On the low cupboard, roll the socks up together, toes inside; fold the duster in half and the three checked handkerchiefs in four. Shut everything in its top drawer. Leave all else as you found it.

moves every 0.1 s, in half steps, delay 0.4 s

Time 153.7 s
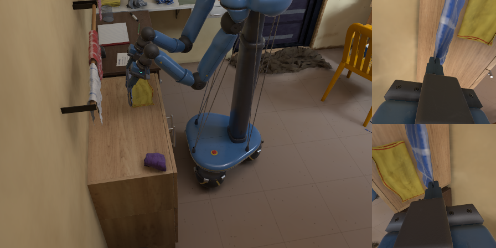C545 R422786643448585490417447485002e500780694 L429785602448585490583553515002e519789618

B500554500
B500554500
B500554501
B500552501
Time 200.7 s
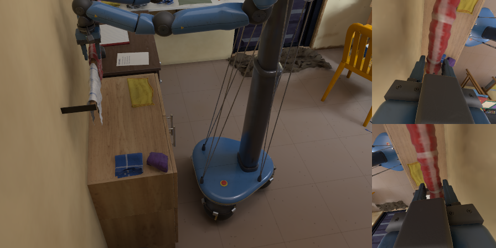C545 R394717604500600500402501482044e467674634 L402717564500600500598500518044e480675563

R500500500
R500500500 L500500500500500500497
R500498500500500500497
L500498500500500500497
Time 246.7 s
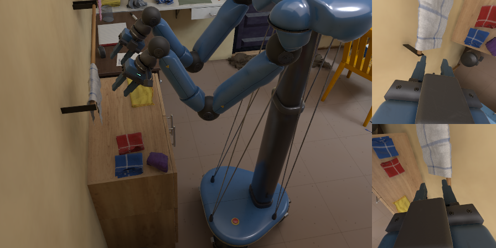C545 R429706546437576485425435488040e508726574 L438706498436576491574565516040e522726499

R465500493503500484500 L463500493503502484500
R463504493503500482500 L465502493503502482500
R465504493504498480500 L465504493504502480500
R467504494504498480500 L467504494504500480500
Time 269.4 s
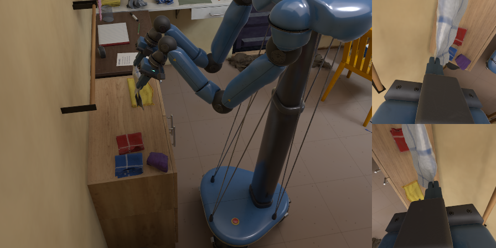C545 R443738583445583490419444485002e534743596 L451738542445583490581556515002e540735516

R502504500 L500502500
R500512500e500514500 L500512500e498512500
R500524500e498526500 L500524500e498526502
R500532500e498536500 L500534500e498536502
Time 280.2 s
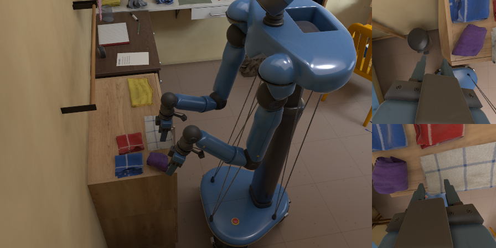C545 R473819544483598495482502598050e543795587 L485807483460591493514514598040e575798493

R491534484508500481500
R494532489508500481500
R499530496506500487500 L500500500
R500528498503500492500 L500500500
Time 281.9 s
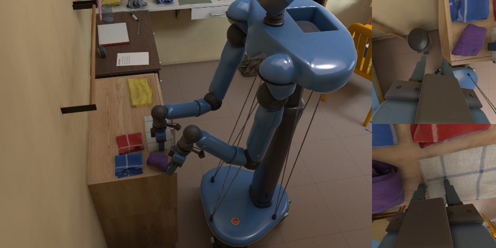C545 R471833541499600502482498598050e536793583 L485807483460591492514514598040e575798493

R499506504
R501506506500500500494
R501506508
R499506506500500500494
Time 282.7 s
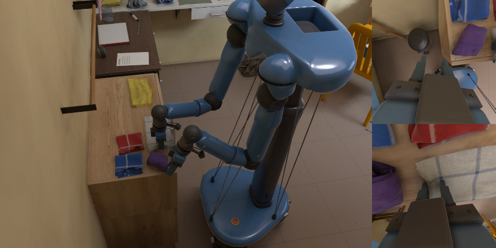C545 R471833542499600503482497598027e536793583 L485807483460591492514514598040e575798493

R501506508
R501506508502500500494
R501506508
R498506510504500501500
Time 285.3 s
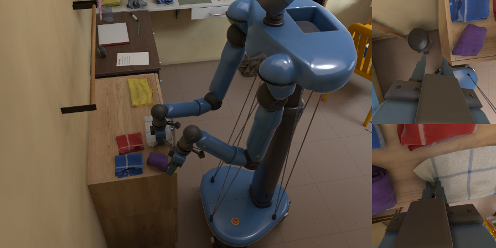C545 R470833546498600508482492598012e537793584 L485807483460591492514514598040e575798493

R500502502
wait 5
R500500502
R500498502
R500496502
R500494500
hold
hold
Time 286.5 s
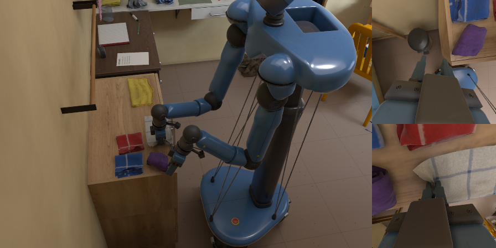C545 R470833546498600508482491598012e537793583 L485807483460591492514514598040e575798493

hold
R500492502492500499500
R499484504484500497500
R499480506482500499500
R501480504482500499500
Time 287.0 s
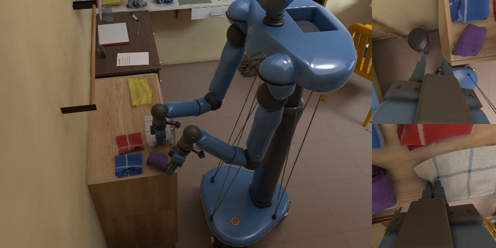C545 R470832547498600508482491598012e537793583 L485807483460591492514514598040e575798493

R501482504480500498500
R499482504482500499500
R498488502490500500500
hold
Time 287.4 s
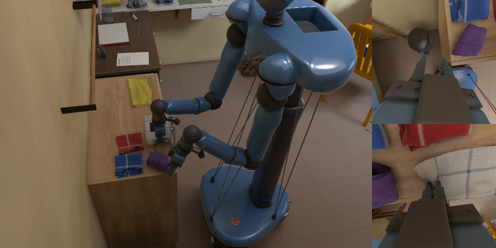C545 R470829547499600499482501598012e537793586 L485807483460591492514514598040e575798493

hold
R499486506491500504500
R496474511484500509500
R495472517484500507500
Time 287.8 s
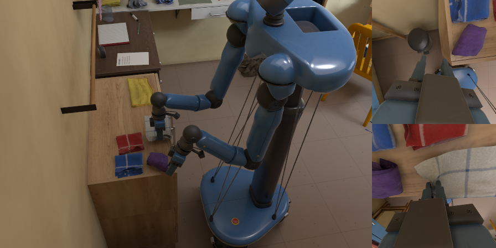C545 R470825548499599487482513597012e538794588 L485807483460591492514514598040e575798493

R496474520485500505500
R496476522485498503500
R496480524487498502500
R495484528487498502500
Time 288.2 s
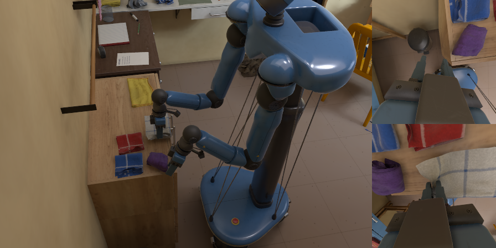C545 R469823549497598483481517597012e540795590 L485808483460591493514514598040e575798493

R494488531487498502500
R493488535487498502500
R493490537485498503500
R493492539485498503500
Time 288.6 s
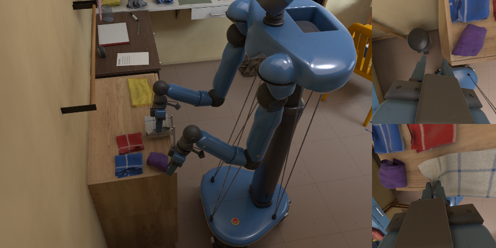C545 R468817554493595470480528594012e541795593 L485807483460591492514514598040e575798493

R493492539487498502500
R493494537490498500500
R493498537490498500500
R493504535490498500500
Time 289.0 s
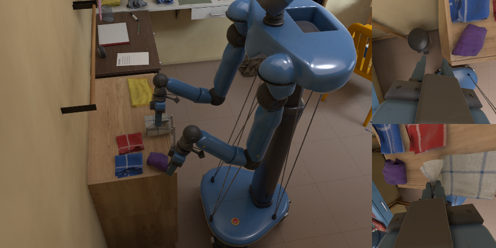C545 R467815562492591460477537590012e542796596 L485807483460591492514514598040e575798493

R493510535492498499500
R494514533492498499500
R496516532491498496500
R497518530491498496500
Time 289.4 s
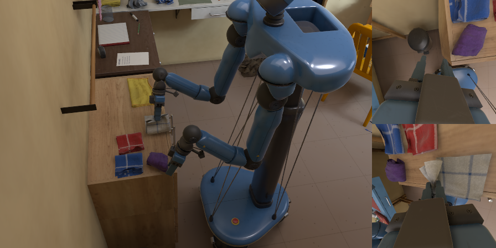C545 R465814569492588453476544586012e542796599 L485807483460591492514514598040e575798493

R497520530491498496500
R497520526492498497500
R498518524494500497500
R496518522497500495500
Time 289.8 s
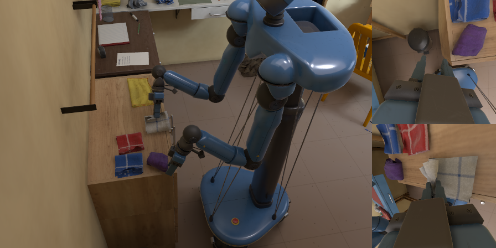C545 R464817578494584445475552582012e541796602 L485807483460591492514514598040e575798493

R496520520497500495500
R499522518495500495500
R499522518495500493500
R499522514495500493500
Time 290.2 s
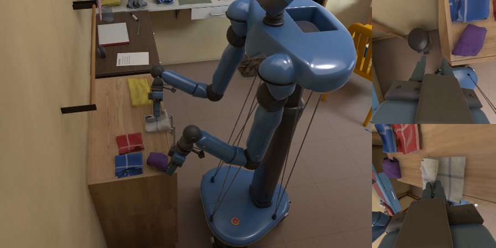C545 R463821584497580440476558578012e540795604 L485807483460591492514514598040e575798493

R500520512495498493500
R501512508
R500504502
hold
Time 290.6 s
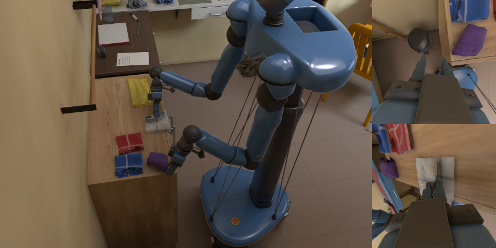C545 R462825587500578438478561576012e538795606 L485807483460591492514514598040e575798493

hold
hold
hold
R500500500504502501500
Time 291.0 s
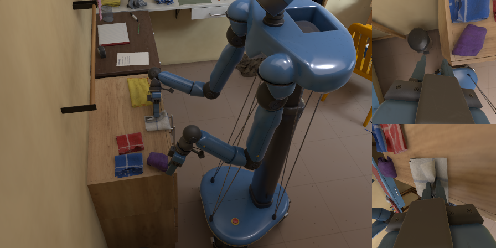C545 R462829589504576436480564574012e537794607 L485807483460591492514514598040e575798493

R500500500510502500510
R500500502520502502500
R499498504530502505514
R499498506533502510500
R497500508532504512528
R496502511532504512500
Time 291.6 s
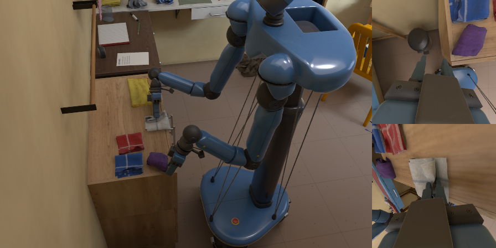C545 R462829589503579439480561577012e537794606 L485807483460591492514514598040e575798493

R495500515532504512500
R495500515528504513500
R497502516526504513500
R495500515524504513500
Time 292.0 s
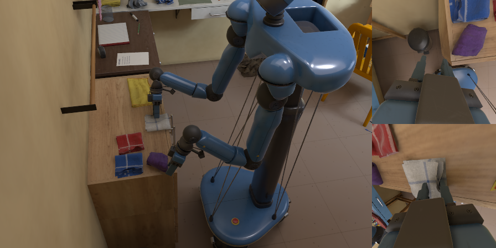C545 R462829591497591459479540589038e540795603 L485807483460591492514514598040e575798493

R495500513521504510500
R495496513515504509500
R495492513511502508500
R498480512509502508500
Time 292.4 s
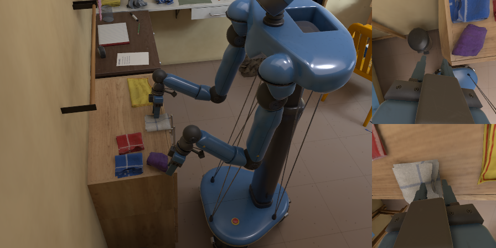C545 R461829594486597480479517596040e545796601 L485807483460591492514514598040e575798493

R499468506504502509500
R507460497501500508500
R516454489501500506500
R524452478499500506500
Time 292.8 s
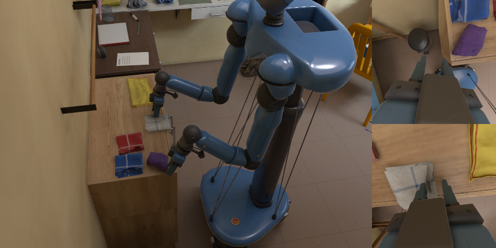C545 R460828597479598493481503598040e548797600 L485807483460591492514514598040e575798493

R527458473497500506500
R519476483
R505492495500500502500
R500500500
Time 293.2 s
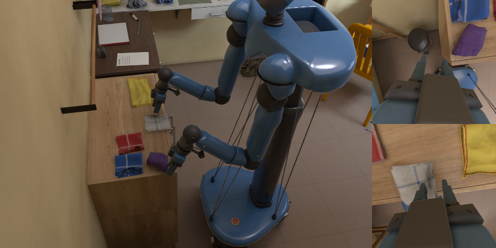C545 R461821597474596495481500598040e549797600 L485807483460591492514514598040e575798493

hold
hold
B496497500
B488492500
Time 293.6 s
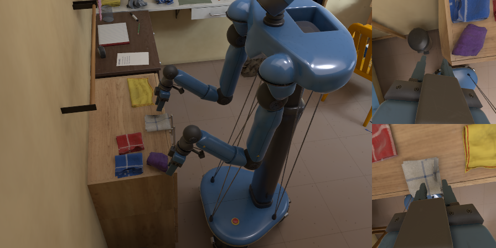C545 R465814593470595494481500598040e552797599 L485807483460591492514514598040e575798493

B480487500
B473482501
B466477501
B461473501
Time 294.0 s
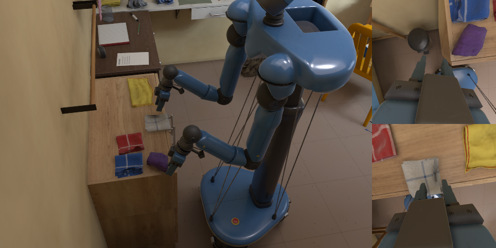C545 R465814593470595494481500598040e553797600 L485808484460591493514514598040e575798494

B458472500
B456471500
B455470501
B456470501
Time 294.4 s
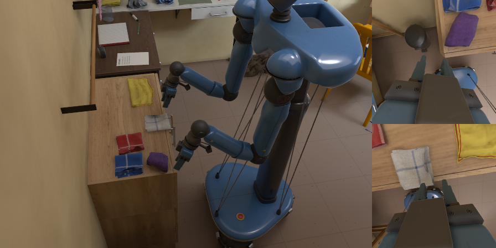C545 R475814603470595494481500598040e562797609 L495808493460591493514514598040e585798503

B459472501
B462474500
B467478500
B473482500
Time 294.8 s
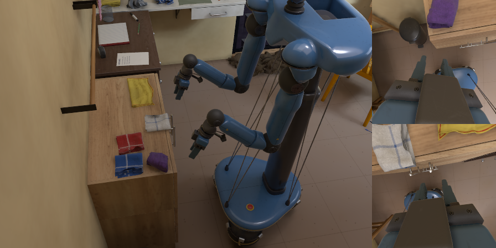C545 R492814619470595494481500598040e579797625 L512807509460591492513514598040e602798519

B481487501
B488492501
hold
hold
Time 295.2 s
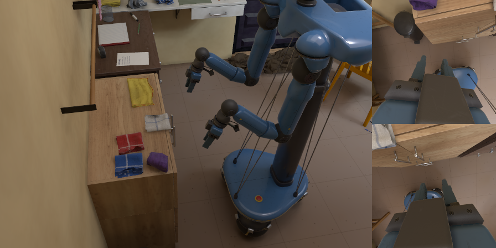C545 R507814634470595494481500598040e594797640 L527807524460591492513514598040e617798534

B500500500
R498502500 L498504498
R502508502e500510500 L502506502e500510500
R504516503e500520500 L504514503e500520500
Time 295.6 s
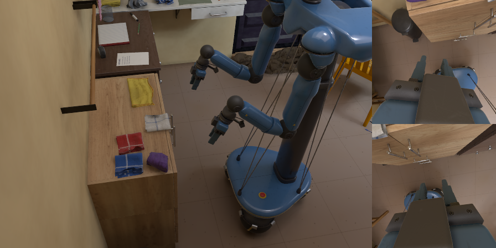C545 R512814639470595494481500598040e599797645 L533807529460591492513514598040e622798539

R502526500e500528500 L502524500e500528500
R498534498e500534500 L498534500e500534500
R498542498e502540500 L498544500e502540500
R500548500e504542501 L500550500e506542501
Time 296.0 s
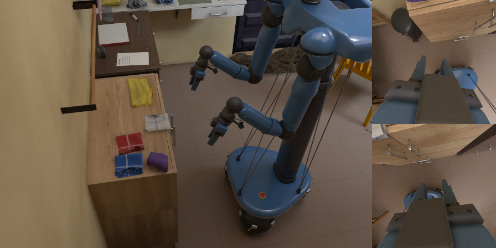C545 R511815638470595494481500598040e599798645 L532808528460591492513514598040e622798539

R502548502e504542501 L502548500e506542501
R502544500e504542501 L502544500e502540500
R500542500e502540500 L500540500e500540500
R500538500e498540500 L498536500e498540500
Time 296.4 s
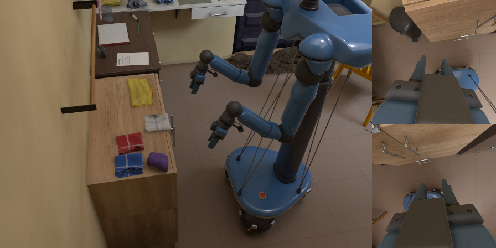C545 R512821638470595494481500598040e599805645 L532815529460591492513514598040e623806539

R500536500e498540500 L498538500e498540500
R500540500e500540500 L500540500e500540500
R500538500e500540500 L502538500e500540500
R500540500e500540500 L502540500e502540500
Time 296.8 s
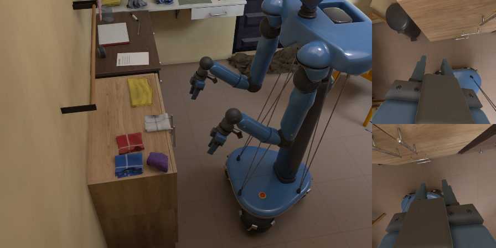C545 R512833638470595494481500598040e600815645 L532826529460591492513514598040e623815539

R500538500e500540500 L500540500e500540500
R500538500e500540500 L500538500e498540500
R500540500e500540500 L500538500e500540500
R500540500e500540500 L500538500e500540500
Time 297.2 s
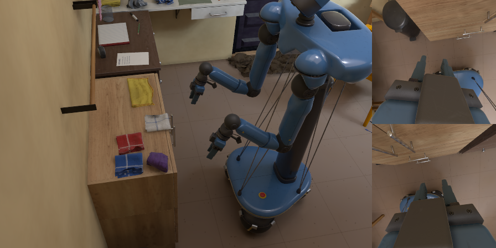C545 R512842638470595494481500598040e600824645 L532835529460591492513514598040e623824539

R502540500e502540500 L500540500e500540500
R500538500e500540500 L500538500e500540500
R500538500e500540500 L500540500e500540500
R500540500e500540500 L500540500e500540500
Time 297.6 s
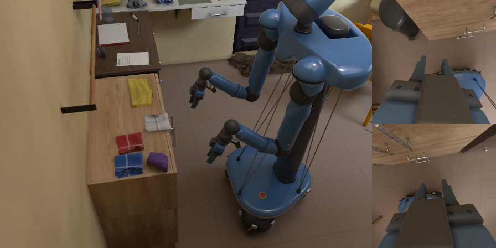C545 R512851638470595494481500598040e600832645 L532844529460591492513514598040e623833539

R500540500e500540500 L500540500e500540500
R500538500e500540500 L500538500e500540500
R500536500e498540500 L500536500e498540500
R500538500e500540500 L500538500e500540500
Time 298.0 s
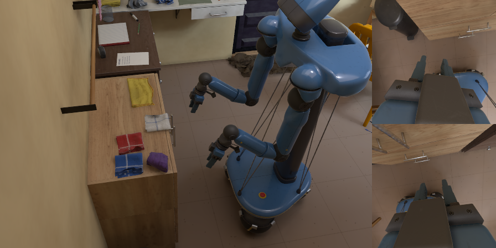C545 R512860638470595494481500598040e600841645 L532853529460591492513514598040e623842539

R500538500e500540500 L500538500e500540500
R502540500e500540500 L500540500e500540500
R500538500e500540500 L500538500e500540500
R500534500e498540500 L500534500e498540500
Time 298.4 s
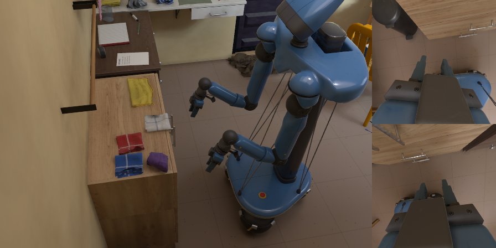C545 R512868638470595494481500598040e600850645 L532862529460591492513514598040e623850539

R500526500e494540499 L500526500e492540498
R500518500e496528499 L500518500e494528499
R500508500e498512500 L502508500e500512500
R500502500
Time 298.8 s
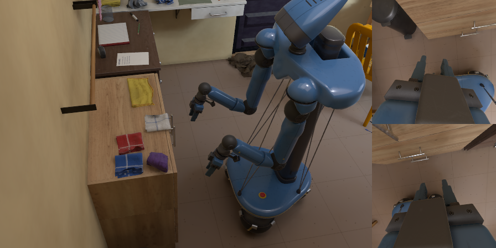C545 R512877638470595494481500598040e600859645 L532871529460591492513514598040e623859539

hold
L500502500
hold
R500502500500500500489
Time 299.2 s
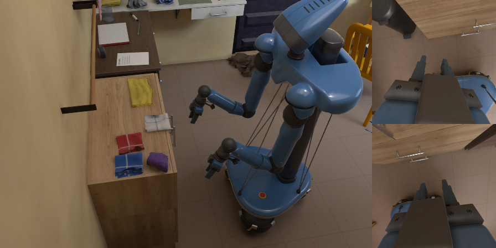C545 R512881638470595494481500598040e599865645 L532875529460591492513514598040e622865539

R502510492504492503500
R502524480509478506500
R499532473515470507500
R497534471515468509500
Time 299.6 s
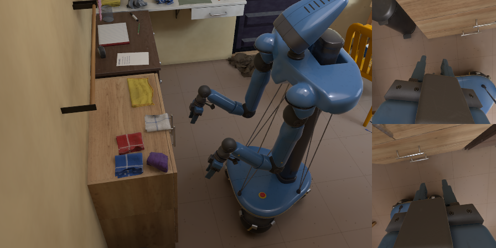C545 R512881638470595494481500598040e599865645 L532875529460591492513514598040e622865539

R497534471515468509500
R495534473515468509500
R493534472515468509500
R491534472515468509500
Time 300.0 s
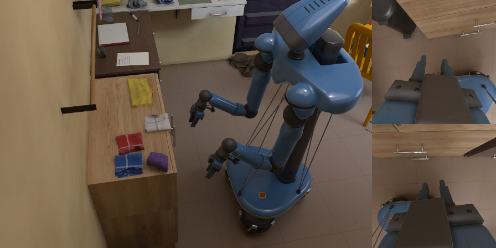C545 R511887634467594496465491593029e602865645 L532875529460591492513514598040e622865539

R489534473515468509500
R489534473515468509500
R489536473515468509500
R487536473515468509500
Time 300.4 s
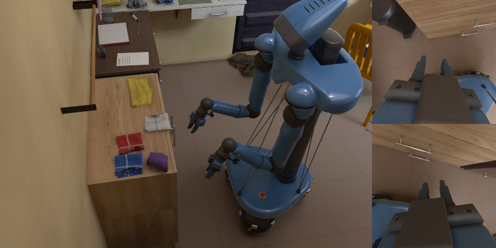C545 R510895628462592498444478580029e607865645 L532875529460591492513514598040e622865539

R487534473515468509500
R487534473513468509500
R484534475513468509500
R484534475515468509500
